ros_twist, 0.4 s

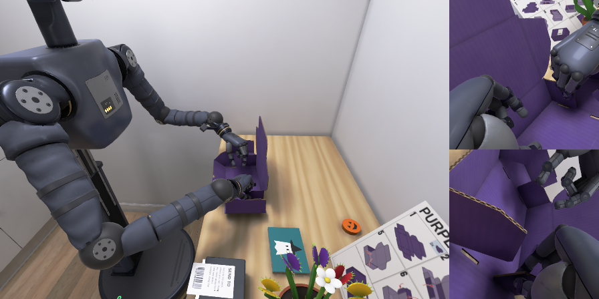R 557 -44 44, 49 12 -86, 6 98 17, 0, tips 14 42 122, 17 53 124, 6 45 63, -10 43 56, -22 42 51. L 521 85 99, 13 -44 -89, -82 45 -34, 20, tips 15 -23 124, 15 -72 125, 7 -44 74, -9 -40 66, -21 -39 59. Base. Camera 520 -612 660, -6 82 -57, 100 5 -4

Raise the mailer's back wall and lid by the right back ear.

right_twist: {linear: {x: 0.000, y: 0.000, z: 0.000}, angular: {x: 0.00, y: 0.00, z: 0.00}}
right_gripper: {position: 0.000}
right_thumb: {thumb_x: 0.000, thumb_y: 0.000, thumb_z: 0.000}
right_index: {index_x: 0.000, index_y: 0.000, index_z: 0.000}
right_middle: {middle_x: 0.000, middle_y: 0.000, middle_z: 0.000}
right_ring: {ring_x: 0.000, ring_y: 0.000, ring_z: 0.000}
right_little: {little_x: 0.000, little_y: 0.000, little_z: 0.000}
left_twist: {linear: {x: 0.019, y: 0.070, z: 0.012}, angular: {x: 0.42, y: -0.41, z: -0.44}}
left_gripper: {position: 0.011}
left_thumb: {thumb_x: -0.003, thumb_y: 0.011, thumb_z: 0.004}
left_index: {index_x: -0.003, index_y: -0.004, index_z: 0.003}
left_middle: {middle_x: -0.001, middle_y: 0.000, middle_z: 0.000}
left_ring: {ring_x: -0.001, ring_y: 0.000, ring_z: 0.001}
left_little: {little_x: -0.001, little_y: 0.000, little_z: -0.001}
cmd_vel: {linear: {x: 0.000, y: 0.000}, angular: {z: 0.000}}
